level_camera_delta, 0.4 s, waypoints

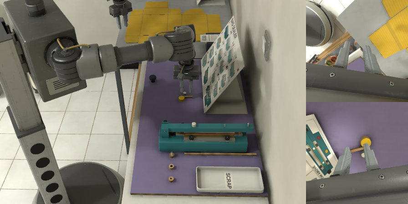R 91 1085 1341, 0 100 -1, -99 0 11, 28. L -216 988 1782, 0 100 0, 82 0 57, 28. Base. Camera 1973, -4 65 76, 100 6 0

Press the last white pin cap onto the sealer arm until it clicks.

R497515553501496499500 L500500500 B500500500
